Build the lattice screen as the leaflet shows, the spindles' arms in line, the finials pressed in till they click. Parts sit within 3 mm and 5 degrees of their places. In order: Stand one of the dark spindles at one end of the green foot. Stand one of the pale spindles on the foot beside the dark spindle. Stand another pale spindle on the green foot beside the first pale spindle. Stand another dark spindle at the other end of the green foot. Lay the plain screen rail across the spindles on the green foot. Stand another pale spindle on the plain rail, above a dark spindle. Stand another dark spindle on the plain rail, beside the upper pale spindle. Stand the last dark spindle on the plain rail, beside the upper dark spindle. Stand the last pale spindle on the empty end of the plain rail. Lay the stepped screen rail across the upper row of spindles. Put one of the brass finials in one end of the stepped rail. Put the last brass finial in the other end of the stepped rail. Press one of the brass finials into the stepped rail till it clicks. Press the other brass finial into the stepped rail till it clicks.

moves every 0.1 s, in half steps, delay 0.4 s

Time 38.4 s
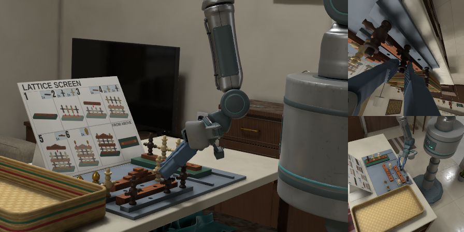C511 R501608609432574496504498400017e532467625

R501454498502502501500
R503432499502516501500
R503420503500528500500
R502426511500536500500
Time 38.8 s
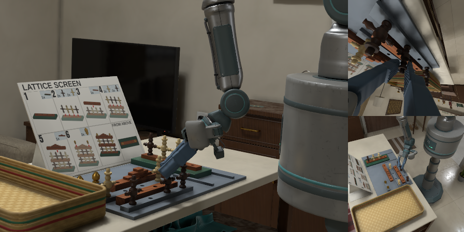C511 R501606609432574496504498400017e532465625

R505440523500538500500
R508456539500538500500
R512468551500538500500
R515478562502538501500
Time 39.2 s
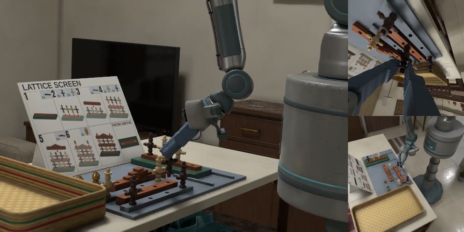C511 R501592610433574506490499401017e532454619

R518482567502538501500
R517486573500538500500
R517488575500538500500
R519490576503538499500
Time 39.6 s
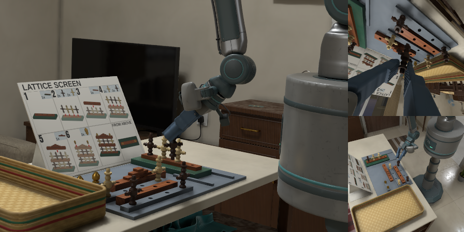C511 R503584619437574524463498407017e533443613

R519490574503538499500
R519490574502538501500
R519492574500540500500
R520494572501540498500
